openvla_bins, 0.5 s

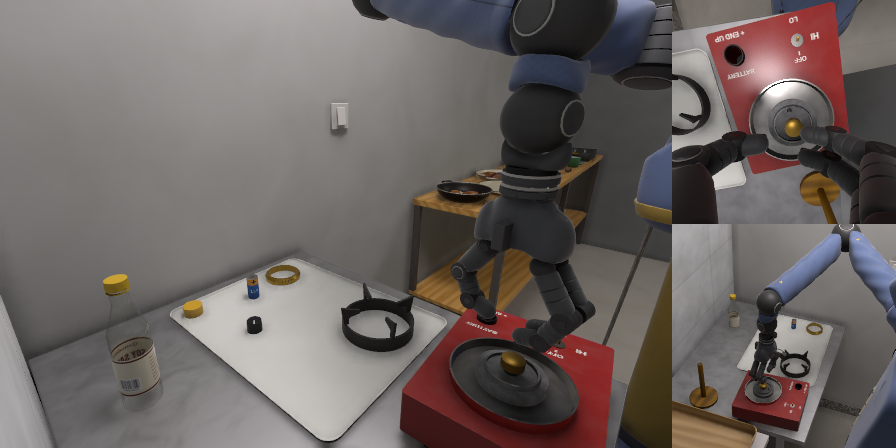R 224 135 462, 2 95 32, 57 26 -78, 35, tips 0 -29 159, 15 28 160, -15 28 160. Base. Camera 446, -1 -94 -33

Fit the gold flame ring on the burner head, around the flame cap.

71 107 195 129 151 137 176 128 106 142 128 152 143 128 152 142 128 128 128
